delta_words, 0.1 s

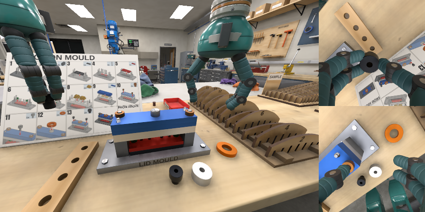R 121 75 235, -1 100 0, 90 1 -44, 61, tips 0 -40 145, 12 38 146, -12 38 146. L -218 49 197, -1 100 0, -83 0 56, 16, tips 0 16 144, 12 -18 146, -12 -17 146. Base. Head 7 22. Camera 1080, 0 37 93, 100 0 0

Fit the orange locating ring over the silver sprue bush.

R right 50 down 16 near 2 ccw 1 open 1t500499500i500500500m500501500 L right 0 tipaway 0 close 15t500480490i500517493m500518493 B500500500 E500500
